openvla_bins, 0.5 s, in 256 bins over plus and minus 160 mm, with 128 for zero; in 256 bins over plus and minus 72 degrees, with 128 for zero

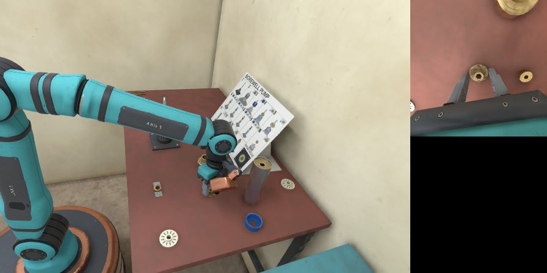R 21 182 784, -11 80 58, 73 -34 60, 43. Camera 624, 11 -81 -58

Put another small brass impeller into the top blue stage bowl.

128 128 128 128 128 127 29
